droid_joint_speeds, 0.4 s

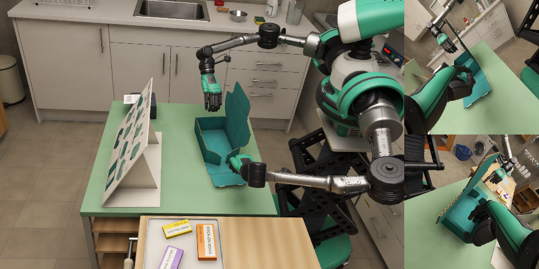R joints 94 31 -96 69 128 -77 -84, 524 -83 930, -1 0 -100, -42 91 0, 32, tips 15 23 124, 21 70 126, 4 71 125, -12 71 122, -27 73 109. L joints 37 82 -50 103 -44 56 94, 405 271 876, 4 -29 -96, -17 94 -29, 0, tips 33 -78 94, 28 -110 122, 6 -40 64, -10 -37 59, -22 -37 54. Torso joints 255. Base. Camera 572 1133 1683, -1 -80 -60, -99 -5 9

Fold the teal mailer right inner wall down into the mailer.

[0.00, 0.01, 0.00, 0.02, 0.00, 0.01, 0.01, 0.66, 0.000, 0.000, 0.000, 0.000, 0.000, 0.000, 0.000, 0.000, 0.000, 0.000, 0.000, 0.000, 0.000, 0.000, 0.000, 0.28, -0.21, 0.02, 0.03, -0.56, 0.12, 0.64, 1.00, 0.000, 0.000, 0.000, 0.000, 0.000, 0.000, 0.000, 0.000, 0.000, 0.000, 0.000, 0.000, 0.000, 0.000, 0.000, 0.000, 0.000, 0.000, 0.002]
